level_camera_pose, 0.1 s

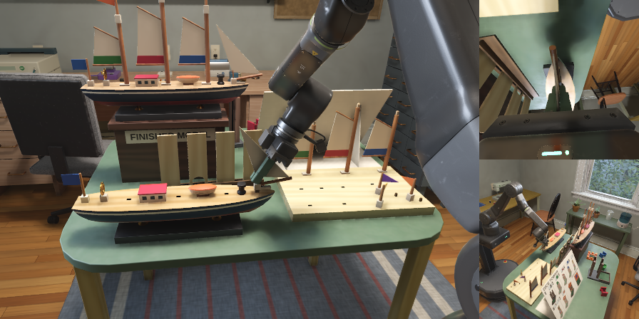R 47 391 702, -51 86 -7, 14 0 -99, 3. Base. Camera 524, 1 44 90, 100 -2 0
R512598425449586493514500401003 B500500500

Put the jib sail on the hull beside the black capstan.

R512601425450586493513500401000
